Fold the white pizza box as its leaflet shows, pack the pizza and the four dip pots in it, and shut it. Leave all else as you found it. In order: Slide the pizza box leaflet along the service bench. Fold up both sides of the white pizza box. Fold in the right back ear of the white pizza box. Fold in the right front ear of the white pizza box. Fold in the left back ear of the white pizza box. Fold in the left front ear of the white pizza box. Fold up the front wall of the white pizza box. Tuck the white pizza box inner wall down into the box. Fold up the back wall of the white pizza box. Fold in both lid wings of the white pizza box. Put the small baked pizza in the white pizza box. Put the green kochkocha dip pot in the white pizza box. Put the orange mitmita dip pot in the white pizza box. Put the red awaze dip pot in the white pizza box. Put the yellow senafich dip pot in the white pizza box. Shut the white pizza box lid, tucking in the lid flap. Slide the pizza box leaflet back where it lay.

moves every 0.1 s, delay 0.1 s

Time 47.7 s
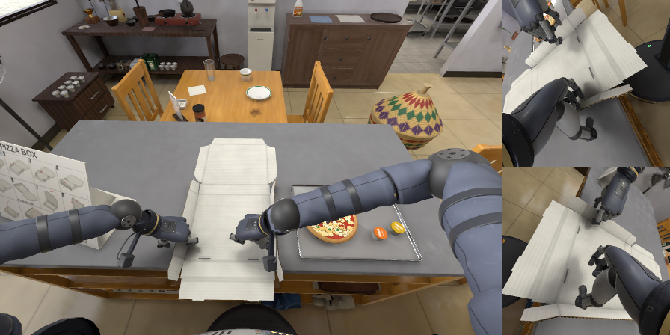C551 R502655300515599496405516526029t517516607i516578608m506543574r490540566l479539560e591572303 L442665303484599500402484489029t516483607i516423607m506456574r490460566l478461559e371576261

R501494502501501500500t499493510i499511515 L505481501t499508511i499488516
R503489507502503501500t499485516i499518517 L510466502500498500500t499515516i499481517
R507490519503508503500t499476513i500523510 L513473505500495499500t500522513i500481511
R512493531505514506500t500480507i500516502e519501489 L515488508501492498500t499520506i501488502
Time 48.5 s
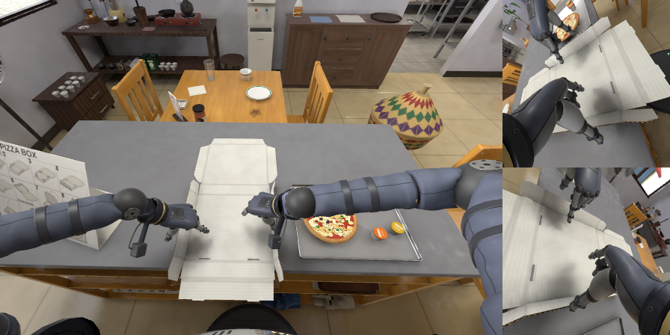C551 R508650318504600505415501552071t515488623i515606624m506543574r490540566l479539560e601573296 L452653308489599499404489473072t516512623i515394624m506456574r490460566l478461559e371576263

R513496536507517507500 L515497510501491497500e506505509
R513496537507517507500 L515496511501491498500
R513496537507516506500e505511491 L516496511501491498500
R512496536507516506500e502511493 L515497510501490497500
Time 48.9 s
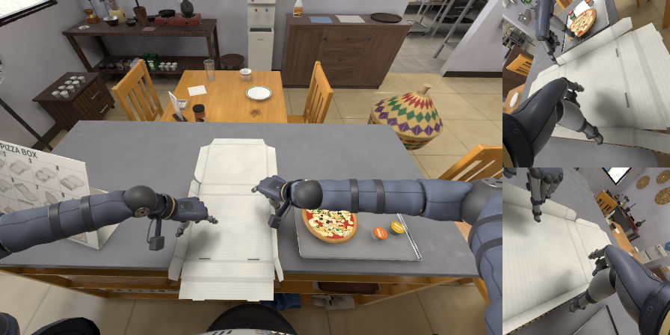C551 R513648335497599514431488572072t515487623i515606624m506543574r490540566l479539560e606578291 L459652313493600499409493460071t515512623i515394624m506456574r490460566l478461559e374579267

R512496536507516506500e500514493 L515497510501490497500
R513496536507516506500e499515493 L515496510501491497500
R512495536508516507500e496515495 L515496510501491498500
R512495536508517507500 L515497511501491498500
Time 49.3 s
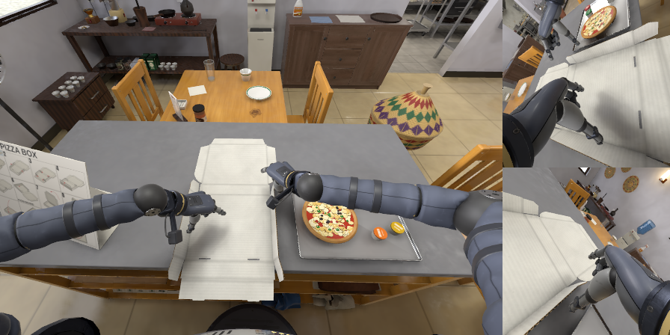C551 R519646352492596526452474584072t515487623i515606624m506543574r490540566l479539560e606584288 L466650317497600499415497447071t515512623i515394624m506456574r490460566l478461559e377583269

R512496537507517506500 L515497510501491497500
R511497534506515506500 L514497510502492497500
R507498520504509504500 L509498506501495499500
hold
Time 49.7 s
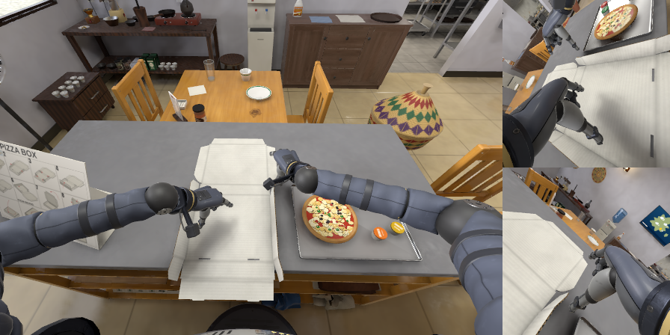C551 R524644367490593536476462589072t515487623i515606624m506543574r490540566l479539560e602590287 L473649322501600501423501436071t515512623i515394624m506456574r490460566l478461559e381588272

hold
hold
hold
hold
hold
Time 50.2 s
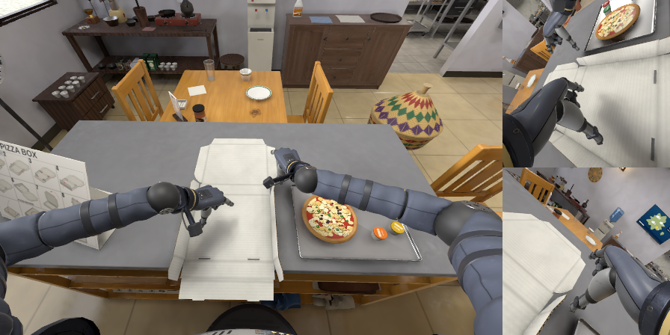C551 R524644368490592537477462589072t515487623i515606624m506543574r490540566l479539560e602591287 L473649322501600501423501436071t515512623i515394624m506456574r490460566l478461559e382589272

hold
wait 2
L499514500
R500502500 L499528500
R499511501 L500532500
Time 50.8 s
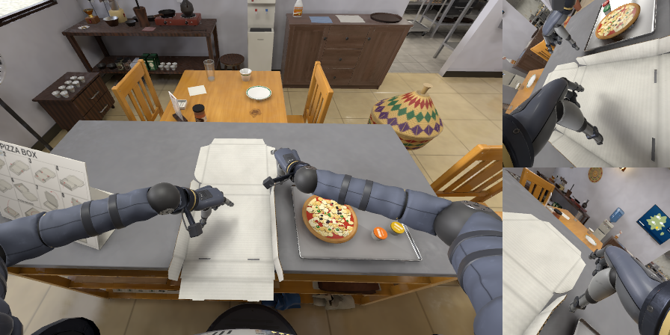C551 R524644368490592537477462589072t515487623i515606624m506543574r490540566l479539560e602591287 L473651322500600501423501436071t515512623i515394624m506456574r490460566l478461559e382590272

R499520500 L499531500
R500525500e493510498 L500528500
R499523501 L500522500
R492514508 L500512500
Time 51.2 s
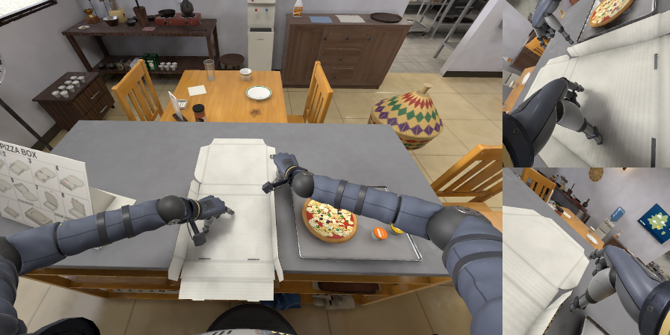C551 R524651368490592537477462589072t515487623i515606624m506543574r490540566l479539560e600594286 L472665322501600501423501436071t515512623i515394624m506456574r490460566l478461559e385595270

R483504515 Lt500498501
R477500514499501499500
R474500507 L497507499499500500500t501497502i501499500
R474501498500500500500
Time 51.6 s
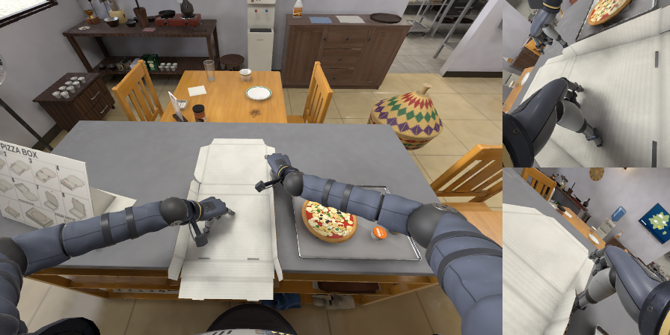C550 R517655373491593537477462590072t514487623i515606624m506543574r490540566l479539560e592597290 L473666323501600501423501436074t514515622i514395624m506456574r490460566l478461559e386596271

R476501490t501501500e487505503 Lt501496501i501499500
R481500483 L498508499t501495501
R485500478t504500500 Lt502495501i502500500
R494501475t504498500 Lt502494502
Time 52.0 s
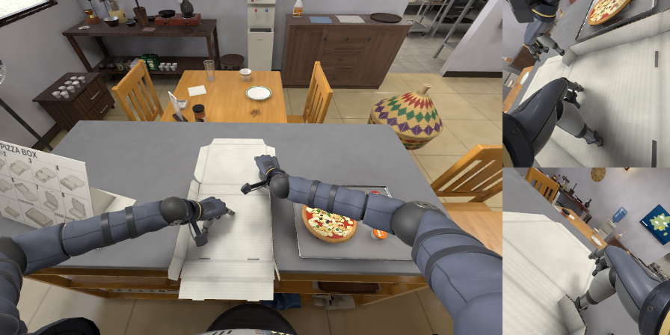C551 R507655369491592537476462589070t512490623i515606624m506543574r490540566l479539560e586599291 L473666323500600500423501436075t514515622i515394624m506456574r490460566l478461559e386596271

R504501476t503498500 Lt502494502
R514501479t502498499
R518501483e520497490 Lt501493503
R512500491t500498499
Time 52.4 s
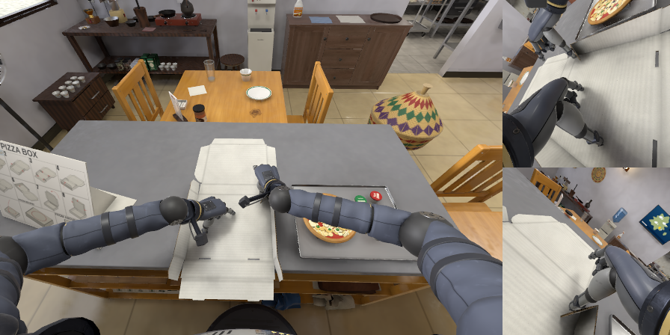C551 R509655358491592537477462589070t517489623i515606624m506543574r490540566l479539560e591602286 L473666323500600500423500436075t515514622i516394623m506456574r490460566l478461559e386596271

R503499499 Lt501492503
R492493507 Li501501501
R485485513t500498499
R486480515t499499500 Lt502492503i501502501
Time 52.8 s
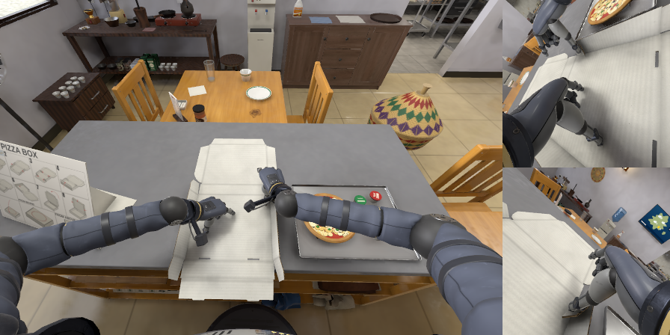C550 R510654356491592537477462589072t517488623i515606624m506543574r490540566l479539560e593600286 L473666323500600500423500436074t515514622i515394623m506456574r490460566l478461559e386596271

R491479511t498500500
R501486490
R509495467e519501488 Li500502500
R514500456e523503482 Lt501491503
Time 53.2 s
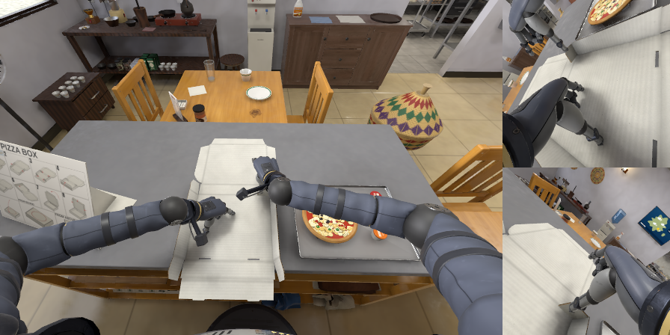C551 R507645358491593537477462590072t516487623i515606624m506543574r490540566l479539560e592598289 L473666323500600500423500436074t515514623i516394624m506456574r490460566l478461559e386596271

R513500455e522505480
R512501456e520505479 Lt502490503i501503501
R512501456e519504478 Lt502490503i501505502
R513501456e518504478 Li501507503
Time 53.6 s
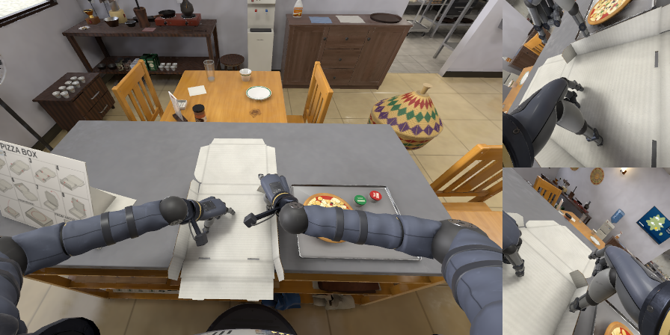C550 R512645338491592537477462589072t515487623i515606624m506543574r490540566l479539560e601600280 L473666323500600500423500436074t515513623i515394623m506456574r490460566l478461559e386596271

R513501455e517504478 Li501509503
R513500456e515503477 Lt502489503i501510503
R512500457e514502477 Li501510503
R512500456e514502476 Li501511503
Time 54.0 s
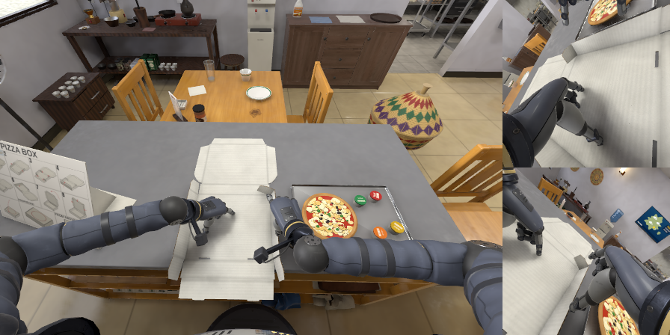C550 R518645318491592537477462589072t515487623i515606624m506543574r490540566l479539560e609601270 L473666323500600501423501436073t515514622i515395624m506456574r490460566l478461559e386596271

R511500459e512502477 Li501511503
R507501476 Lt502488504i501512503
R502501493 Lt502487504
L498508499i501512503
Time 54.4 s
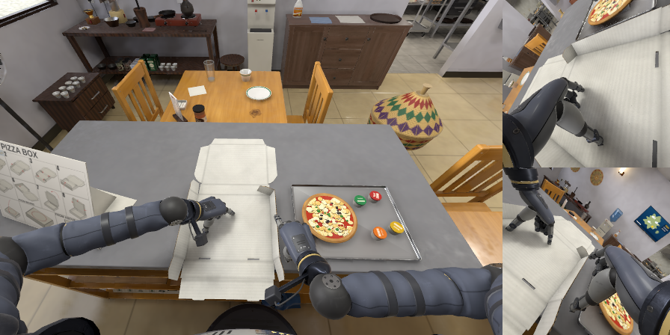C550 R523644302491592537477462589072t515487623i515606624m506543574r490540566l479539560e614602262 L473666323501600501423501436073t515514622i515396624m506456574r490460566l478461559e386596271

Li501512503
Lt502487504
Lt502486504
R500501502
hold
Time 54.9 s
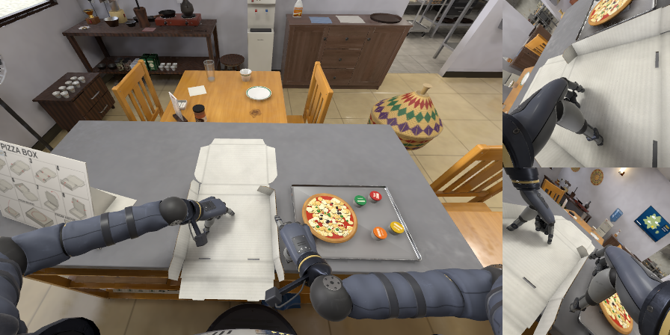C550 R523645301491592537477462590072t515487623i515606624m506543574r490540566l479539560e614602261 L473666323501600501423501436072t515513623i515397625m506456574r490460566l478461559e386596271

hold
Lt502486503
hold
Lt502485503
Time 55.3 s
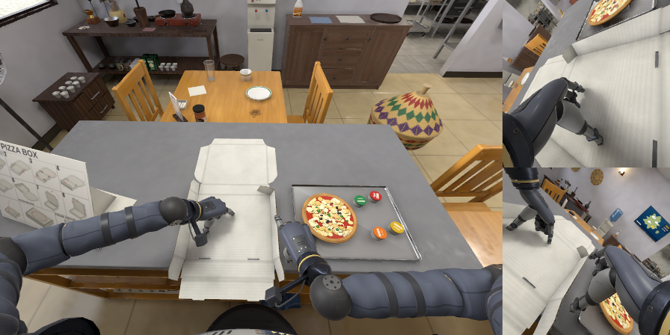C550 R523645302491592537477462590072t515487623i515606624m506543574r490540566l479539560e614602261 L473666323501600501423501436072t515513623i515397625m506456574r490460566l478461559e386596271

hold
R500508502
R500527502 Lt502485504
R497535498
